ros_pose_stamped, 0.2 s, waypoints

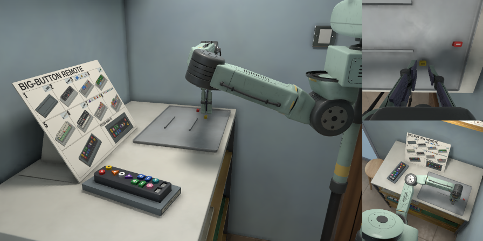R 607 -325 50, 0 1 -100, -2 -100 -1, 27. Camera 444 846 419, 22 -92 -34, -97 -23 0
pose: {position: {x: 0.6070, y: -0.3251, z: 0.0495}, orientation: {x: -1.000, y: 0.012, z: 0.000, w: 0.003}}
gripper: {position: 0.0270}

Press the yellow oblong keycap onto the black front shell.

pose: {position: {x: 0.6051, y: -0.3256, z: 0.0395}, orientation: {x: -1.000, y: 0.012, z: 0.000, w: 0.003}}
